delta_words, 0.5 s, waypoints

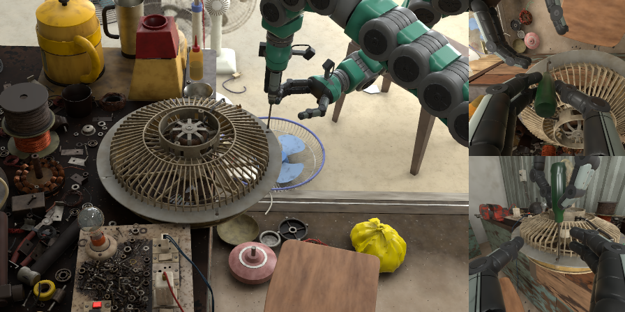R 166 1027 1309, -77 -1 -64, -64 -4 77, 66, tips 0 -42 145, 12 40 146, -12 41 147. L 115 971 1294, -4 100 7, -7 6 -100, 12, tips 0 17 145, 12 -14 146, -12 -10 146. Camera 1163, 2 67 74, 100 -3 0

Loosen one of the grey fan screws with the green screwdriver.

R right 0 open 1t500500500i500500500m500500500 L down 3 near 5 tipaway 0 close 12t500482493i500515494m500513495
